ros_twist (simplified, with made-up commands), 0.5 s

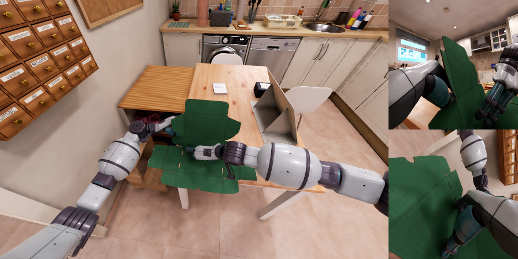R 630 -12 761, 59 3 -81, 2 100 4, 117, tips 21 -10 153, 30 124 155, 6 130 155. L 714 86 825, -5 -82 -57, -56 49 -67, 0, tips 23 -52 150, 24 -76 155, 9 -54 93. Base. Head 4 48. Camera 196 3 1426, 67 5 -74, 7 -100 0

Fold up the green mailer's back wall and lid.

right_twist: {linear: {x: 0.000, y: 0.000, z: 0.000}, angular: {x: 0.00, y: 0.00, z: 0.00}}
right_gripper: {position: 0.107}
right_thumb: {thumb_x: 0.002, thumb_y: -0.008, thumb_z: -0.002}
right_index: {index_x: 0.000, index_y: 0.008, index_z: -0.001}
right_middle: {middle_x: 0.000, middle_y: 0.000, middle_z: 0.000}
left_twist: {linear: {x: -0.040, y: 0.002, z: 0.003}, angular: {x: 0.04, y: -0.53, z: -0.38}}
left_gripper: {position: 0.035}
left_thumb: {thumb_x: 0.001, thumb_y: -0.001, thumb_z: -0.001}
left_index: {index_x: 0.000, index_y: 0.000, index_z: 0.000}
left_middle: {middle_x: 0.000, middle_y: 0.000, middle_z: 0.000}
cmd_vel: {linear: {x: 0.000, y: 0.000}, angular: {z: 0.002}}
head: {pan: 0.00, tilt: 0.00}
